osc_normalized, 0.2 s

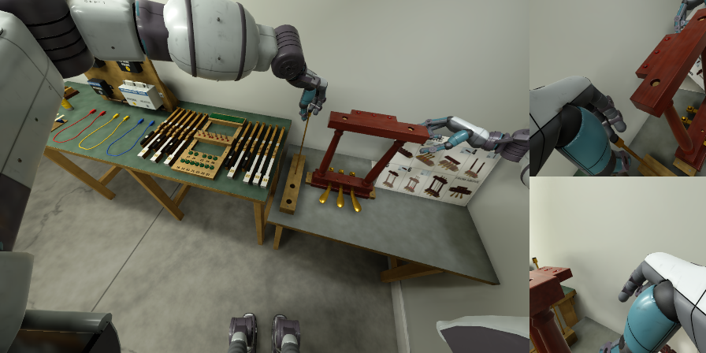R 705 -592 316, 8 78 -62, 95 12 27, 47, tips 22 12 153, 21 104 154, 9 54 93. L 732 -140 409, 5 -6 -100, -71 70 -8, 30, tips 22 -33 154, 33 -83 155, 9 -83 155. Base. Camera 155 3 789, 59 2 -81, 3 -100 0

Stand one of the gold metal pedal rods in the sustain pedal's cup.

[0.000, 0.000, 0.000, 0.000, 0.000, 0.000, 0.20, 0.000, 0.000, 0.000, 0.000, 0.000, 0.000, 0.000, 0.000, 0.000, 0.000, 0.000, 0.000, 0.000, 0.000, 0.000, 0.51, 0.000, 0.000, 0.000, 0.000, 0.009, 0.000, 0.000, 0.000, 0.000, 0.000, 0.000, 0.000]
